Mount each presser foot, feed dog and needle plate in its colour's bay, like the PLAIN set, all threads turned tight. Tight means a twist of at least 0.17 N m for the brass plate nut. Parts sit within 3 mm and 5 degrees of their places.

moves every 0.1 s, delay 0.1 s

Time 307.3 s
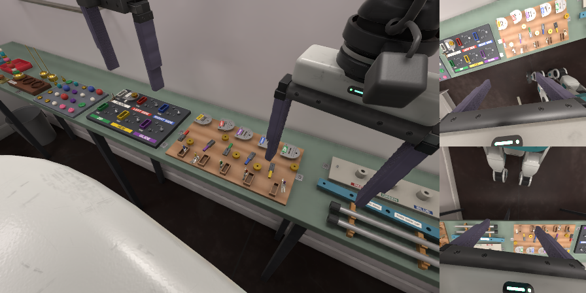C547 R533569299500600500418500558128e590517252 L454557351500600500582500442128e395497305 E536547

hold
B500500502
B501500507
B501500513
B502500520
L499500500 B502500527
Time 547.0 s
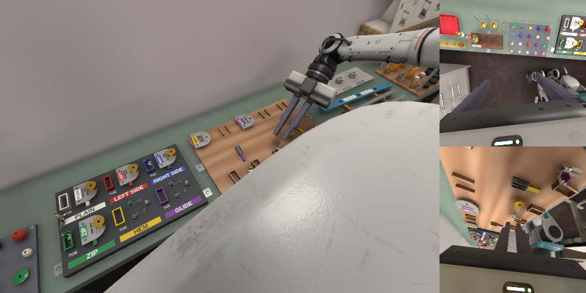C552 R541618350451568446574500433017e600539323 L372555214500600500574500567128e403495146 E458552

R500511500
R500514500
R500514500
R500512500
R500507500
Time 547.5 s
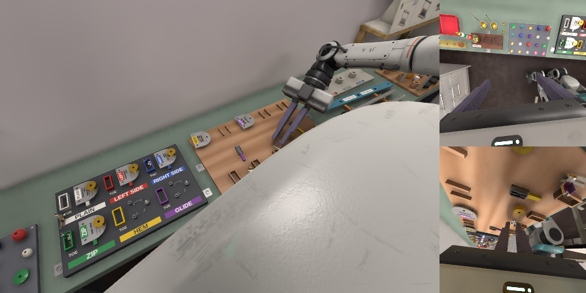C552 R541624350451568446574500433017e599543324 L372555214500600500574500567128e403495146 E458552

R500503500
hold
hold
R500500500500500500495
hold
hold
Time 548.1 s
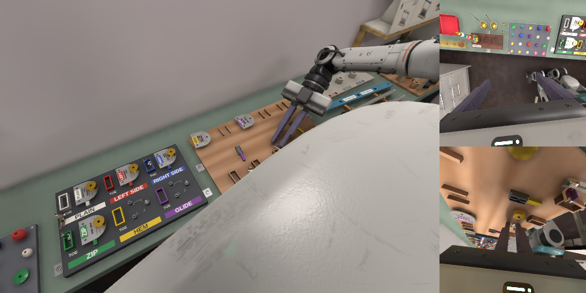C552 R541626349451568446574500433017e598544324 L372555214500600500574500567128e403495146 E458552

hold
R500500500500500500497
hold
R500500500500500500497
hold
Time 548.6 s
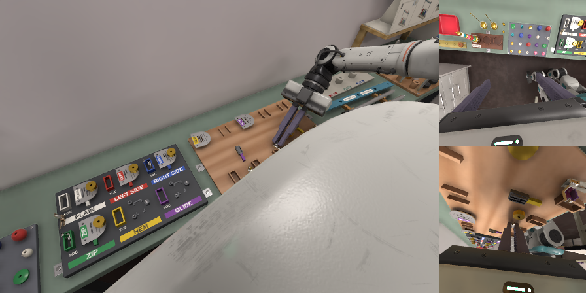C552 R541626350451568446574500433008e598544324 L372555214500600500574500567128e403495146 E458552

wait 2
R500495500
R500489500
R499486500502500498500
R499486500504500496500
R500492500508500493500
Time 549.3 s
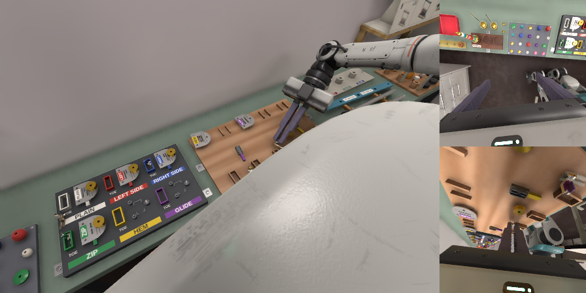C552 R540622349452570447574500433007e599541324 L372555214500600500574500567128e403495146 E458552

R500499500511500490500
R500503500513500488500
R500504500514500488500
R501503500514500487500
R501502500514500487500
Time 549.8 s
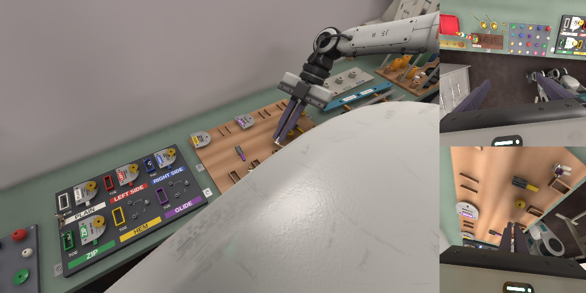C552 R540621349467587463574500433007e602528320 L372555214500600500574500567128e403495146 E458552

R501502501514500487500e503490495
R501502501514500487500
R500501501514500487500
R501501501515500487500
R501501501515500487500
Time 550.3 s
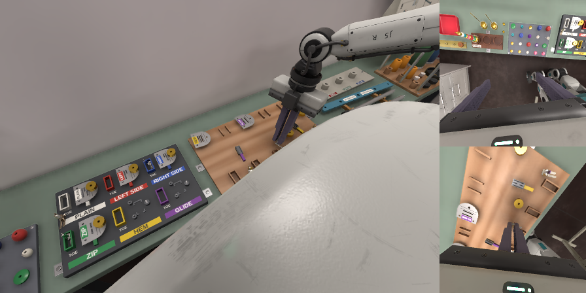C552 R541622350490599488574499433007e603523319 L372555214500600500574500567128e403495146 E458552

R501500501514500487500
R501500501514500487500
R501500501515500487500
R501499502515500487500
R501498502515500487500
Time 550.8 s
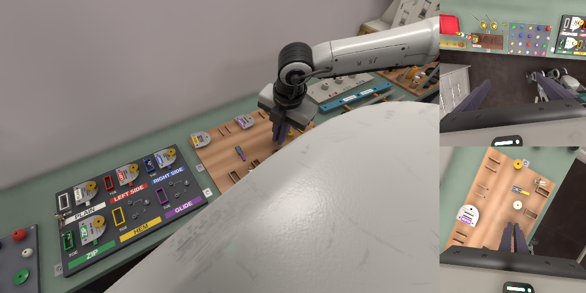C552 R541622350514598516575500433007e601533322 L372555214500600500574500567128e403495146 E458552

R501498501514500486500
R500497501514501487500
R500497501511501490500
R501498500508500493500
R501499500506500494500e488513504
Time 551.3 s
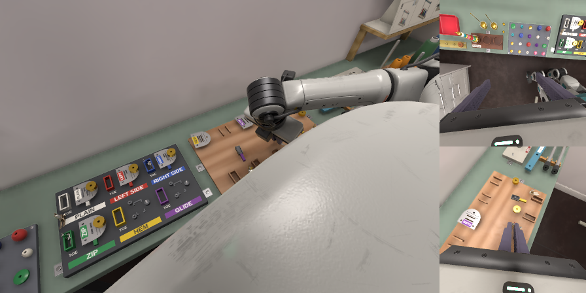C552 R541621350535585539574500433007e592557326 L372555214500600500574500567128e403495146 E458552

R499499500506500494500e486502510
R499499500506500494500e485489516
R500499499505500495500e482481518
R501500499505500495500e481482517
R500501499505500495500e478482517
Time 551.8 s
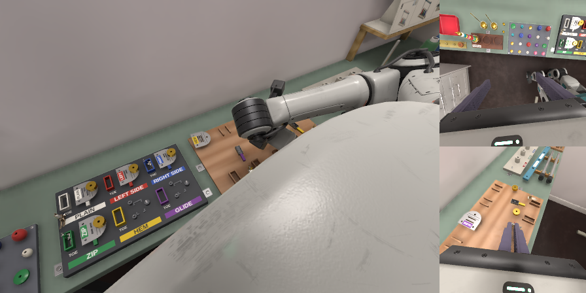C552 R541620350543576548574500433007e584556332 L372555214500600500574500567128e403495146 E458552

R501501500505500495500e478484515
R502502501503500496500e484491509
R502505500502500497500
hold
hold
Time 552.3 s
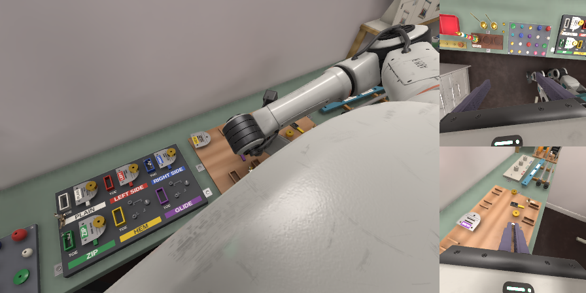C552 R541621351549568554574500433007e575550338 L372555214500600500574500567128e403495146 E458552

hold
R500502500498501502500
R499504500497502503500
R499506500
R500508500
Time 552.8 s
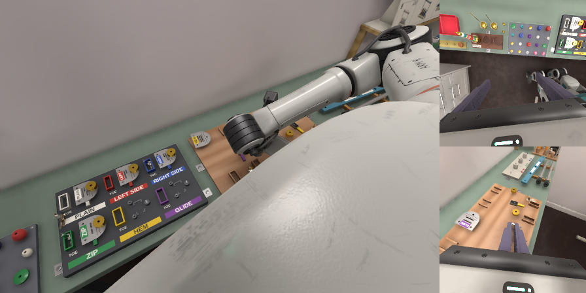C552 R541622350548570552573500432007e576550338 L372555214500600500574500567128e403495146 E458552

R500507500
R500504500
hold
hold
hold
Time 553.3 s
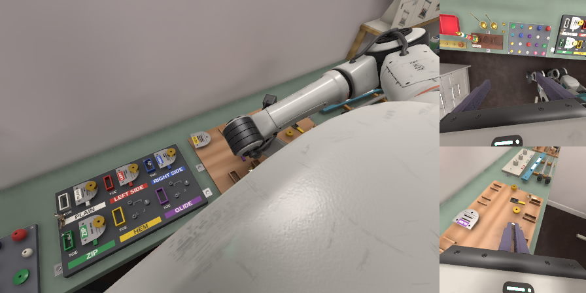C552 R541625350548571552573500432007e576551337 L372555214500600500574500567128e403495146 E458552

R500500500500500500507
hold
hold
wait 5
R500495500
R500489500
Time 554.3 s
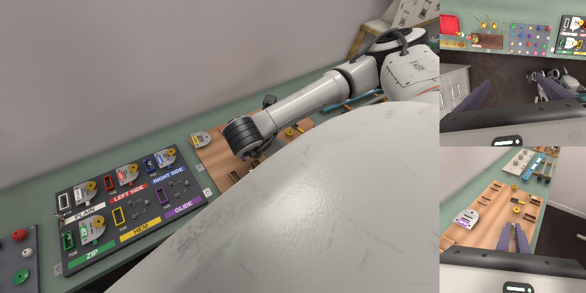C552 R541625350548571552573500432014e576551337 L372555214500600500574500567128e403495146 E458552

R500483500499499500500
R500481501499497501504
R499488502496490503500
R498497503493482505500
R498502503488474507500
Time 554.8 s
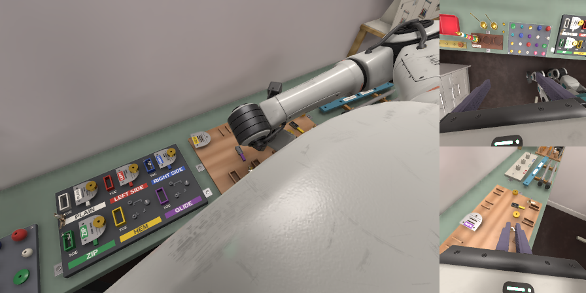C552 R541618351543573553578500437014e581547336 L372555214500600500574500567128e403495146 E458552

R497504502484467507500
R497503501482463506500
R497502500481461504500
R498502500481462502500e531485461
R499502499482463500500
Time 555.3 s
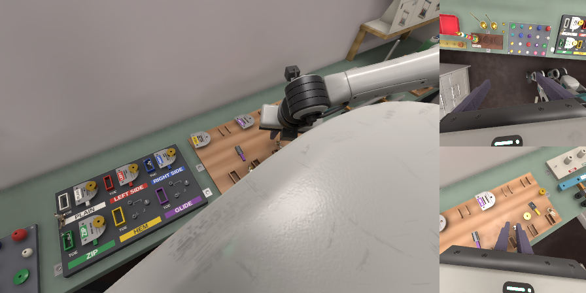C552 R540619352505591542600498493018e607533315 L372555214500600500574500567128e403495146 E458552

R501501499482463497500
R504501498483462494500
R504501498485465492500
R504501498487470491500
R503500499492479494500
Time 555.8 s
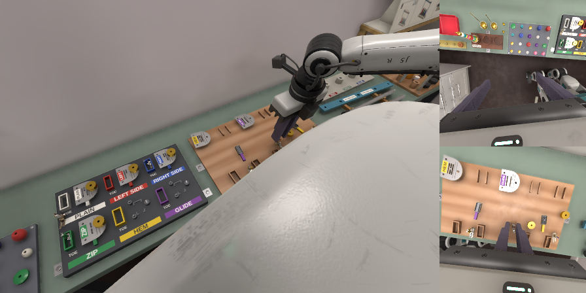C552 R541619351494599509582500557018e609532312 L372555214500600500574500567128e403495146 E458552

R502500499496489497500
R502500500499496498500
hold
hold
R499500500500500500500
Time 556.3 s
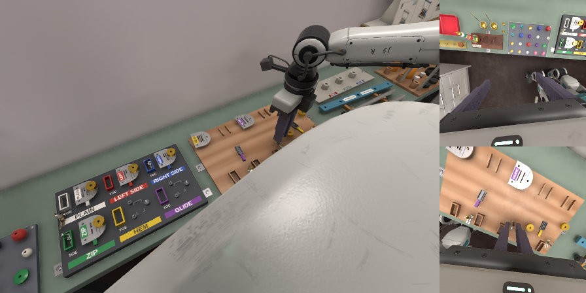C552 R542619351500600500568500573018e606533316 L371555214500600500574500567128e403495146 E458552

hold
R500502500
R500504500500501500500
R500508500
R500510500500501500500
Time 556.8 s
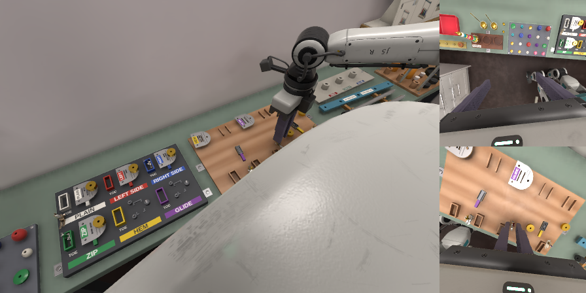C552 R542620351500600500569500573018e606533317 L372555214500600500574500567128e403495146 E458552

R500509500
R500506500
hold
hold
R500500500500500500495
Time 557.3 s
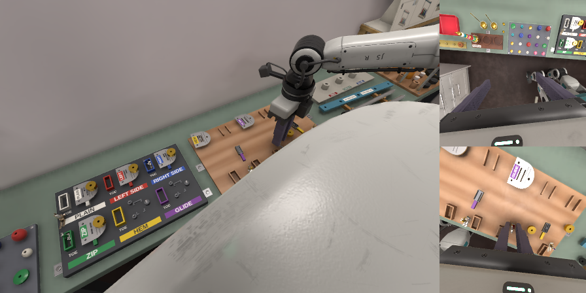C552 R542624351500600500569500572018e605534318 L372555214500600500574500567128e403495146 E458552

hold
hold
hold
R500500500500500500496
hold
R500500500500500500497
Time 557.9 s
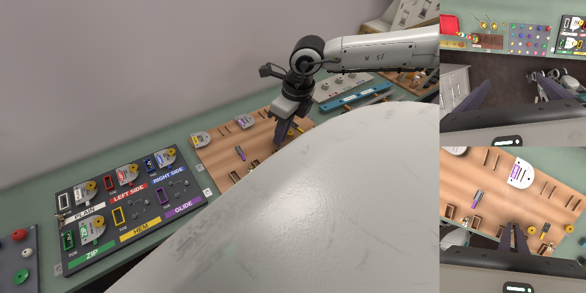C552 R542624351500600500569500572009e605534318 L372555214500600500574500567128e403495146 E458552

hold
hold
hold
R500495500
R499489500
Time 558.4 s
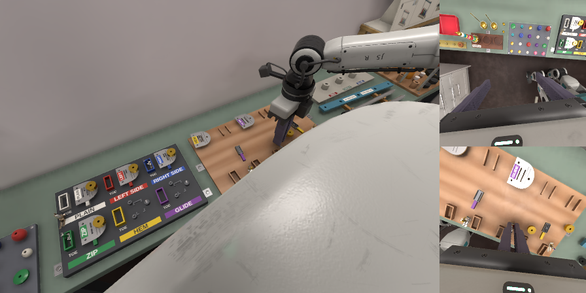C552 R542624351500600500569500572008e605534318 L372555214500600500574500567128e403495146 E458552

R495478499
R488470497
R473473492499502499500
R458481488499503499500
R446491485499504499500
